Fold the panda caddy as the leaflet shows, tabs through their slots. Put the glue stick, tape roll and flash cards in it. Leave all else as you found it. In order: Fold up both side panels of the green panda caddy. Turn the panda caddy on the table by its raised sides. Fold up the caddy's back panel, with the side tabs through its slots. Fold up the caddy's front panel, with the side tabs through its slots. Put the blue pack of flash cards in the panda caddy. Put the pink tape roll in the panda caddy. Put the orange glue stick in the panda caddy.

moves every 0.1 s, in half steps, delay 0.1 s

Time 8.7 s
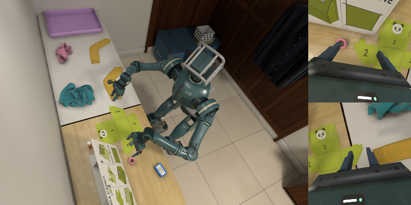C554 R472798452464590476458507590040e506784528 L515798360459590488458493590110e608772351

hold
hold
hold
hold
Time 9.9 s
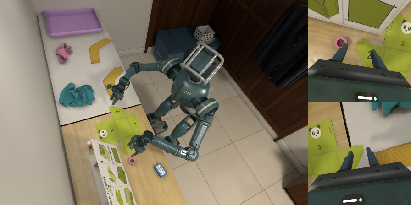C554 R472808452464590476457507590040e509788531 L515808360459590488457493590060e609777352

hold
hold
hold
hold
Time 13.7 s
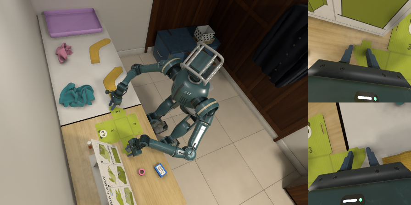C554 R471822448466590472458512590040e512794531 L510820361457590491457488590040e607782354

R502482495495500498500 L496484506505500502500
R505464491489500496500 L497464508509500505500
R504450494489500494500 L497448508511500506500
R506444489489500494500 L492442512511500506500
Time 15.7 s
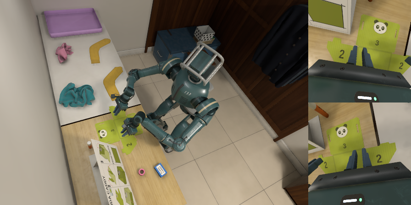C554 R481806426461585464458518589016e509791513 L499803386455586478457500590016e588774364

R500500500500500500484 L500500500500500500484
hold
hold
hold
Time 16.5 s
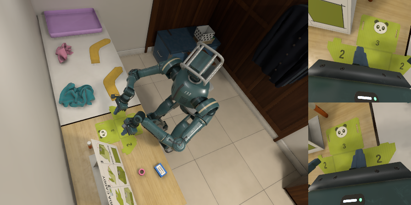C554 R481806426461585465458518589000e509791514 L499803386455587478457500590000e589774363

R473502568510500498500 L539504429509500496500
R470504576511500495500e499494553 L544504422509500496500
R467508580511500495500e502494554 L545506417509500496500
R469514575512498497500 L542512421507502497500
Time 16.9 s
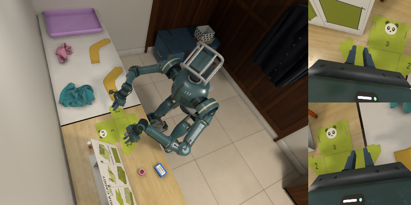C554 R475807441463588471458512590033e508789525 L507804370457589484457496590031e601775355

R476528554508498499500 L533530440505500498500
R486544532506500499500 L521548463504500498500
R490554511 L505556482
R491554500 L495554493
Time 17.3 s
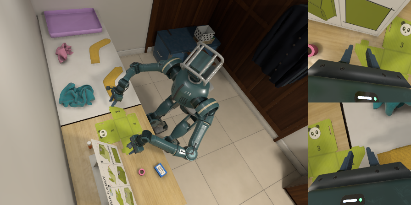C554 R471814451464590476457507590040e510790532 L513811359459590487457493590040e608778352

R494544496 L493542499
R498532495 L495532502
R500520496 L498522501
R501516497 L499518503
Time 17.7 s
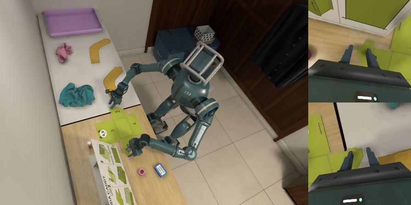C554 R470822450464590476457507590040e512793532 L512820359459590487457493590040e608781353

R500510500
L500508500502500499500
hold
hold
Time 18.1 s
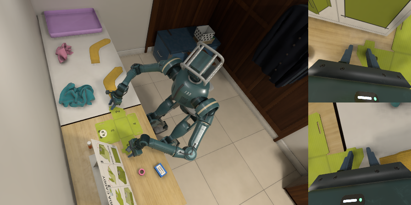C554 R470823450464590476457507590040e512793532 L512820359458590487457493590040e608781354

R504506489 L492506512
R509504481 L486504523
R510504478 L484504524
R507504486 L489504516
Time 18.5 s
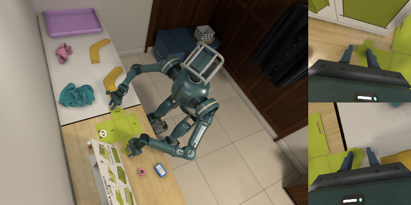C554 R471823448464590477458506590040e512793530 L510820361459590487457494590040e606781355

R503502492
L497502503
R502492495 L497494503
R502482495 L498484505
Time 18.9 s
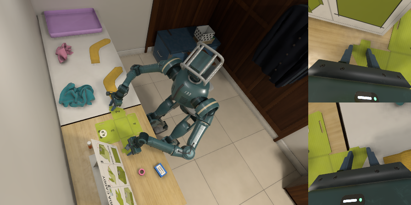C554 R471823448464590477458506590041e511793530 L510820362459590487457494590041e605781355

R503472492 L496472506
R505468491 L497466508
R505468491 L495466509
R506468489 L494468511
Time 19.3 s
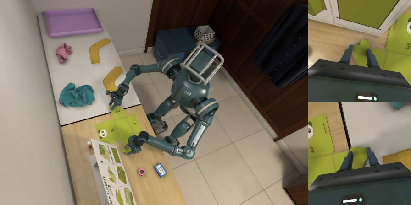C554 R471817447464590477458506590041e510791528 L510815362459590487457494590041e604778354

R506468489 L494468511
R508470488 L493470514
R504480489 L494480511
hold
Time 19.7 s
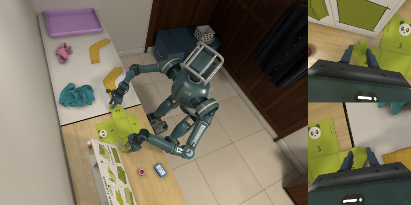C554 R472811445464590477458506590041e509789526 L509809364459590487457494590041e603776354

hold
hold
hold
R499518503497500499500 L501518497
R496536511497500497500 L505536491503502501500
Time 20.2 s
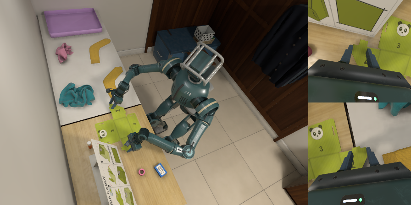C554 R472812446464590477458507590041e509790527 L509809363459590487457494590040e603777354

R495544513494500496500 L506544489505500502500
R495536513494500496500 L506538489508500503500
R495530513495500498500 L508530488506500504500
R494524511495500498500 L508522488505500502500
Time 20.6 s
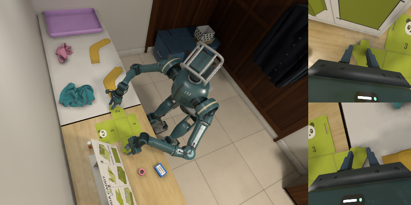C554 R470821449466590473458511590040e511792532 L511818360457590491458489590040e607780354

R496514506 L504512494
hold
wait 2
R502502499 L498504501
R502506495 L498506505
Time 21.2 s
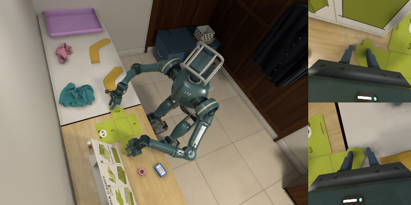C554 R470822449466590472458512590040e512793533 L511819360457590492458488590040e608781354

R506506489 L496506511
R507500486 L493500514501500502500
R506494489 L494494511
R502484495495500498500 L497484508505500502500
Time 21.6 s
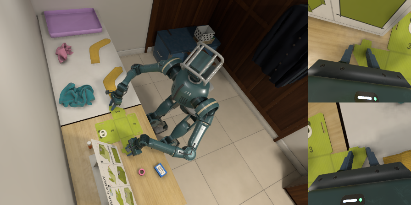C554 R471822447466590472458512590040e512793531 L510820362457590492457488590040e607782354

R503464492489500496500 L495464509509500505500
R506450489489500494500 L492448512511502506500
R510444483489498494500 L490444517511502506500
R512444477489498494500 L488444523511500506500
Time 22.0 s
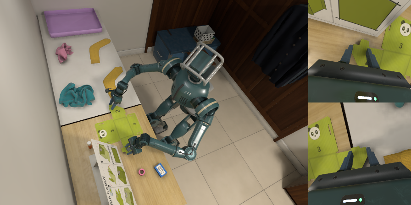C554 R472813446469589467459519589041e511791531 L509810363454589497458481589041e607779353

R515448469486500497500 L485450531512500508500
R519456463484500498500 L484456538513500510500
R520464456486500497500 L480464544510500509500
R522470451488500499476 L476468550508500508476
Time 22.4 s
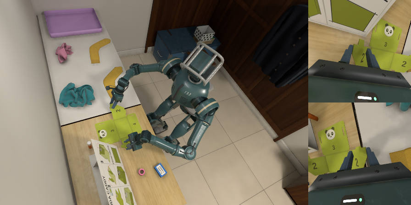C554 R475803439470586458459528587040e509790527 L506801370449586504459472587040e604777354

R522480451488502499500 L475478552502498505500
R520490456489502500500 L476486550495498504500
R517502464495500504500 L477500547485500500500
R514512472503500507500 L481510541478500494500
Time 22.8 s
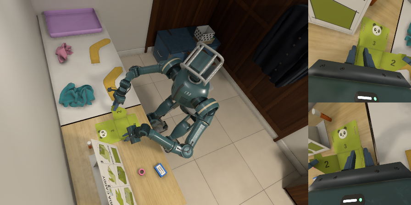C554 R479801431470583453460533585017e509791520 L502798380447584502459472587016e598776357

R510518478508502509500 L485518531473500492500
R505520487510502509500 L491522519473498492500
R505520491515500509500 L497520512474500492500
R502516495517500510500 L498516505478500490500
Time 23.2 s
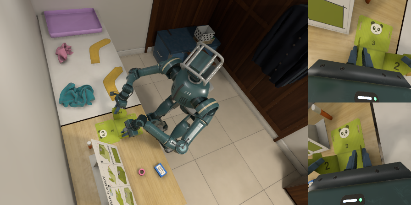C554 R481805427464584460459524588016e509791516 L499802386452586484458493590016e590774362

R501508497512500508500 L498510501486500493500
hold
hold
R500500500500500500484 L500500500500500500484
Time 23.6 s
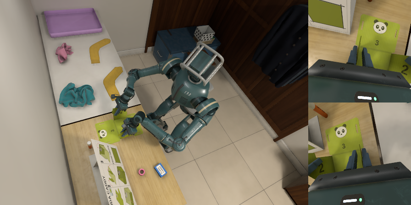C554 R481806426461585465458517589016e509791514 L498803386455586478457500590016e588773364

R500500500
hold
hold
hold
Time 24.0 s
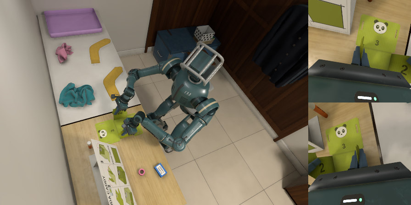C554 R481806426461585465458518589002e509791514 L498803386455586478457500590002e588773364

hold
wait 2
R505498498500508500500 L495496493500508500500
R511494495500516500500 L488494488500518500500
R516494493500524500500 L482494479500526500500
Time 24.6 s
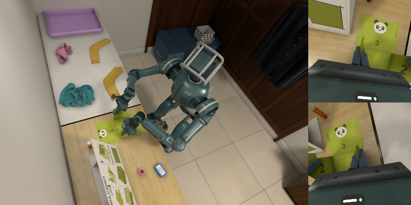C554 R482806426459585467464518592001e509791512 L497803385454586481462500593001e589773363

R520496491500528500500e497488473 L477498477501530502500
R526500489500534500500e489470470 L474498476503534501500
R529500485502536499500e487462464 L472498475500538500500
R530500483500536500500e491464458 L473500477500540500500
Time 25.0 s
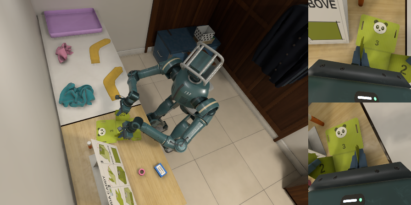C554 R488805423451585480491517598001e507786505 L491802379450587495490500599001e590772362

R531500482499536498500e494466457 L473500479501538502500
R531502482499534498500e499468452 L475502483501536502500
R529504481500532500500e502474455 L477502486499534503500
R523504483499526498500e503476462 L483504490498528501500
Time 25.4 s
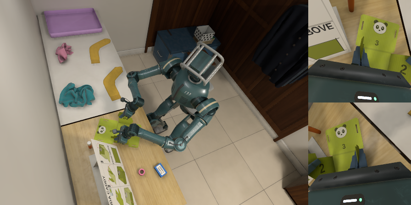C554 R493806420448585492513517598001e507780495 L487803376450587507513499599001e587770364

R518504486499520498500e502478471 L488504492498520501500
R509502492e500486485 L494502496501512502500
L497502499501504502500
hold
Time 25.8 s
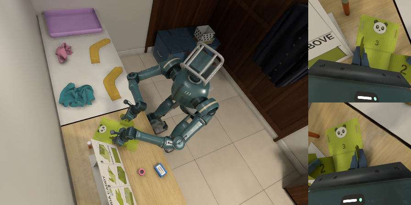C554 R496806418447585497522518596001e507776491 L485803375451587511522500598001e586770365

R500502500
hold
hold
R500502500499500498515
hold
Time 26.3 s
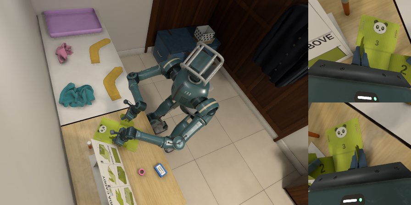C554 R496806418448585496522518596005e507777491 L485803375451587511522500598001e586770365

R500500500
hold
R506488504500496500534
R517470510498490501500e487472515
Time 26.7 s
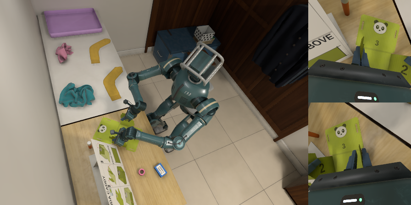C554 R496805418448585496521518596025e507776491 L485803375451587511522500598001e586770365

R523458514496480500500e480458529
R521456513495472498500e476452541
R514458511494466496500e480462548
R505456511492464497500e483470551
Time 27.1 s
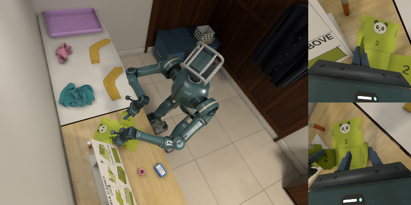C554 R500796421451585483503522598050e502767499 L485803375451587511522500598001e586770365

R494458511492464497500
R482460510492464497500
R475466509492464497500
R467470505492464497500
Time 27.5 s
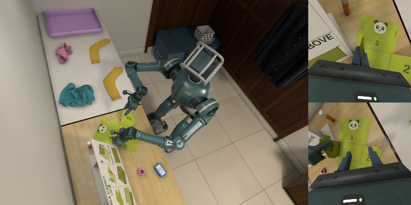C554 R497787423461584464475528593050e500764511 L485803375451587511522500598001e586770365

R464476503492464497500
R461480500492464497500
R457486497492464497500 L502500499500500504500
R456492493492464497500 L505494498502500510500
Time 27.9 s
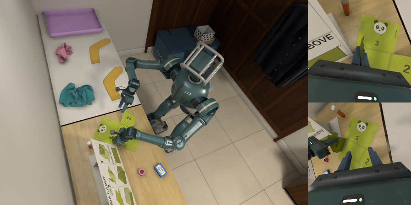C554 R489784423472583452455533583050e500764520 L485803375451586511522500598001e586770365

R457498491490464498500 L509490496505500517500
R458502488490464498500 L515484495506500524500
R459508485493464499500 L519482494507500530500
R462510482491462500500 L524480494508500534500
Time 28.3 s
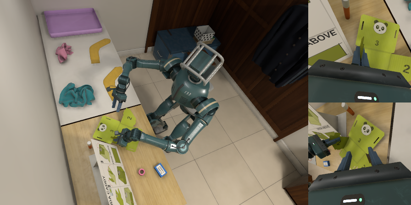C554 R480784421488580442436539566050e501766522 L488800374438577514522500598001e595775359

R463512481491462500500 L527480492509500535500
R462514482493464499500 L530482493507500536500
R462514482493464499500 L530484493506500534500
R463514481490464498500 L525488493505500526500
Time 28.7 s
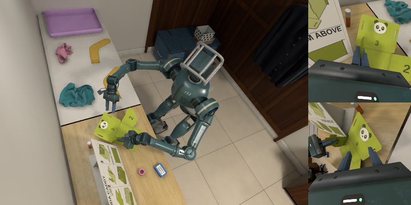C554 R472787416509576436420544541050e501768516 L495795373420557518522500598001e610782353

R462514482490464498500 L517492495506500519500
R462516484493464499500 L512496497504500514500
R477522477494472501500 L505498498
R500538465
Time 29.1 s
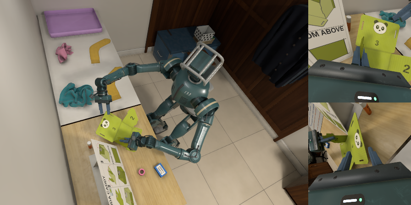C554 R466790413524572435414547521050e502767503 L497794372416550519522500598001e616785352

R514548457 L500500500
R517550458 L500500500501500502500
R516534467 L496502502498500496500
R518514481500500500500 L486506504496500486500
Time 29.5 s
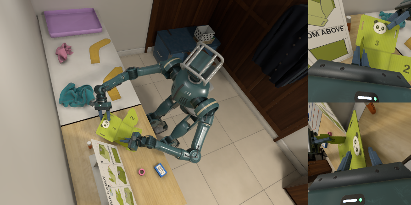C554 R469799404525572435414547520050e504770497 L497794372416551519522500598001e616784352

R516498493501500502466 L476512506494502476500
R511498500 L470518507493502470500
R508504499502500504500 L468522507492500466500
R512506497501500506500 L468526507491498465500
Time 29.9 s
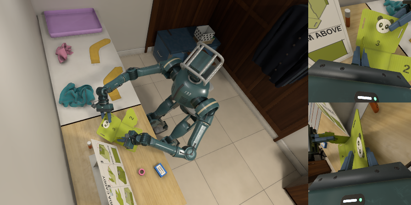C554 R472799404523573436413545520028e503771498 L492797373429568517523500597001e603778355

R515506495501500506500 L472526506492498466500
R517506495501500508500 L476524504493500470500
R518504496503500507500 L481522502494500476500
R520502496501500508500 L486518502495500483500
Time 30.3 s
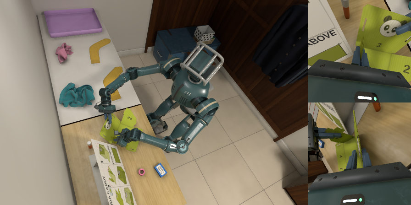C554 R476800403519575437411540521016e503773501 L486802375448585512523500597001e589772362

R520498496501500508500 L492512501498498490500
R520494496501500508500 L496506500498498496500
R515492495501500508500
R514494496502500510500
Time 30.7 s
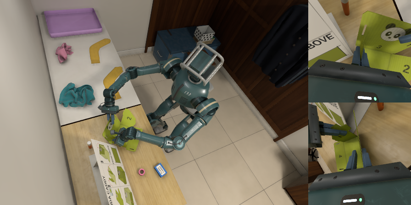C554 R480799402514577437408534521016e503773503 L486803375451587511522500597001e586770365

R510496498503498507500
R504498498502498504500
R500500500
hold
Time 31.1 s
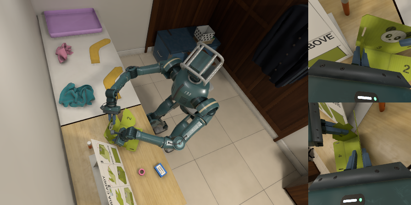C554 R480799401512578438407531521016e503772503 L486803375451587511522500598001e586770365

R500500500500500500484
hold
hold
hold
hold
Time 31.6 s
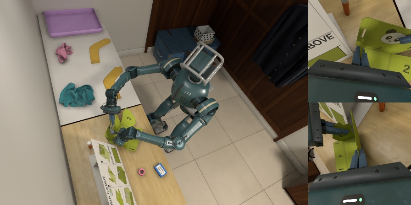C554 R481799401512578438407531521001e503772503 L486803375451587511522500598001e586770365

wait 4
R500500500501500502500
R508498499503500512500
R518496496505500522500
R520496496506500524500
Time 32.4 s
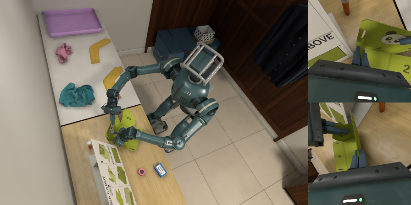C554 R482798401506580440406524522001e502771504 L486803375451587511522500598001e586770365

R518498496504498520500
R512500497503498516500
R510500498503498512500 L498502501500500500515
R504502498501500506500
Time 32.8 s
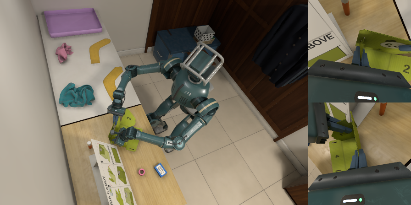C554 R486798400496581442403511523001e502770504 L485803375452587511522500598006e586770365

hold
R500502500
L504494498501500502540
L522476495502500505540
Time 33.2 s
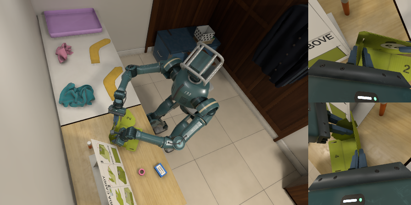C554 R486798400496581442403511523001e502770504 L486803375451587511522500598025e586770365

L541454493503500512540
L559444505505500515538
L568446525505500517500
L564464553505500517500
